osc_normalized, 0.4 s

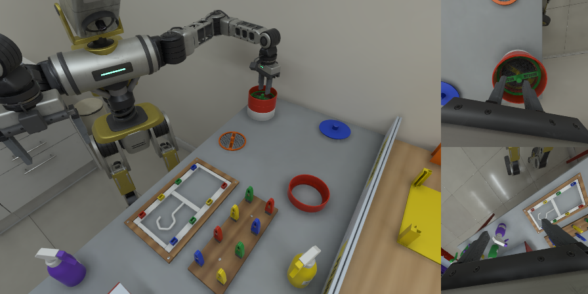R 356 -189 314, 0 0 -100, 0 100 0, 110. L 191 550 136, 0 0 -100, -100 0 0, 35. Base. Camera 874 -64 675, -62 35 -70, 52 86 -3

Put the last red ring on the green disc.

[0.000, 0.000, 0.000, 0.000, 0.000, 0.000, -1.00, 0.492, -0.202, 0.051, 0.000, 0.000, 0.000, 0.37, 0.000, 0.000, 0.000]
